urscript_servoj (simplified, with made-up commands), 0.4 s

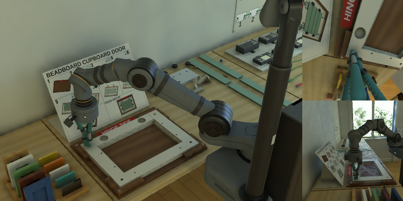R joints -38 2 55 59 -22 77 45, 573 381 824, 1 1 -100, -50 -86 -1, 2. Torso joints 665. Base. Camera -552 945 1906, 64 -50 -58, -62 -79 0
servoj([-0.6602, 0.0287, 0.9533, 1.0361, -0.3800, 1.3494, 0.7798])
rq_move(251)
set_torso([0.665])
set_base([0.000, 0.000, 0.0000])

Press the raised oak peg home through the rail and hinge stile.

servoj([-0.6526, 0.0198, 0.9349, 0.9980, -0.4076, 1.4314, 0.7502])
rq_move(254)
set_base([0.000, 0.000, 0.0001])
